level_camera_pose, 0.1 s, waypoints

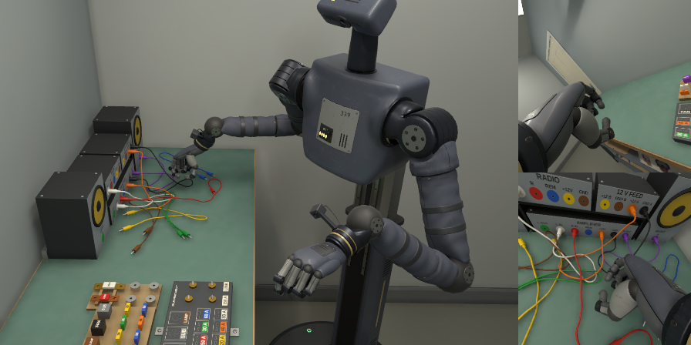R -249 870 1514, -6 92 -39, -91 10 39, 9, tips 17 30 106, 18 65 107, 7 43 74, -10 40 66, -22 39 60. L 66 665 710, -44 82 -37, 62 58 53, 9, tips 18 -30 106, 18 -65 108, 7 -43 74, -10 -40 66, -21 -39 59. Base. Camera 929, 1 48 88, 100 -2 0
R438717629494592461409510539009t500500500i500500500m500500500r500500500l500500500 L517666428456582463562558553009t500500500i500500500m500500500r500500500l500500500 B500500500

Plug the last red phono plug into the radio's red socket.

R449717634505592461400506500009t498500500i500499499l501500500 L517666428457582463562557554009t499500500m500500499r500500499
